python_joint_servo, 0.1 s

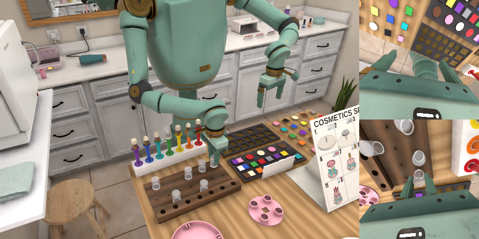R joints 25 19 -40 82 63 -109 -10, 417 -178 58, 0 -1 -100, -98 18 0, 28. L joints 52 39 -75 108 92 -107 100, 377 162 171, -1 0 -100, 0 -100 0, 110. Torso joints 483. Base. Camera 951 -650 713, -71 44 -55, 56 83 -6
right.servo_j([0.436, 0.336, -0.702, 1.438, 1.108, -1.896, -0.183])
right.gripper.move(0.028)
left.servo_j([0.910, 0.677, -1.312, 1.889, 1.611, -1.872, 1.744])
left.gripper.move(0.110)
torso.move(0.483)
base.move(0.000, 0.000, 0.000)

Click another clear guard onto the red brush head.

right.servo_j([0.438, 0.360, -0.677, 1.571, 1.220, -2.069, -0.058])
right.gripper.move(0.000)
